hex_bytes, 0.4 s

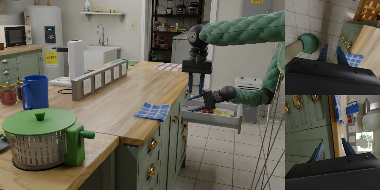R 280 479 1464, -95 31 -4, -31 -95 -1, 58. L 215 290 1063, 0 100 0, -94 0 34, 28. Base. Camera 1400, 1 28 96, 100 -2 0

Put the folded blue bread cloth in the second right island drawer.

BCE8AE9FB7268277F9783800800800800800800BDF800800800
